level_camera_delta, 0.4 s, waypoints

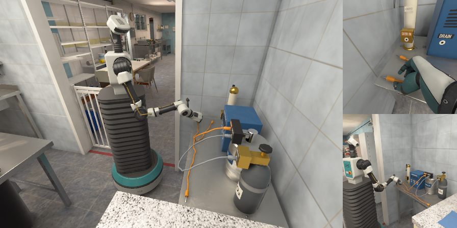R 213 663 1105, 13 76 63, 98 0 -20, 14, tips 15 26 124, 15 68 125, 7 43 74, -10 40 66, -21 39 60. Base. Camera 711, 0 49 87, 100 1 0

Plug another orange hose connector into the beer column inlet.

R512533532500497501499t500500500i500500500m500500500r500500500l500500499 B500500500
